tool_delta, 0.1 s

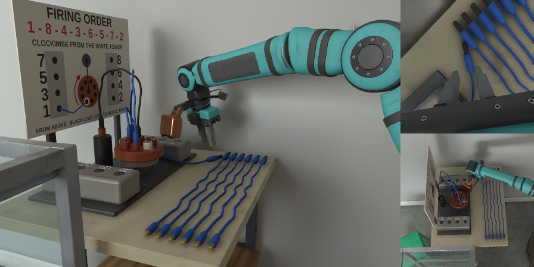R 28 270 1063, 21 96 18, 65 0 -76, 29. Camera 1142, 0 22 97, 100 0 0

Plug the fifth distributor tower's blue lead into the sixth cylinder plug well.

R501499503499499500500
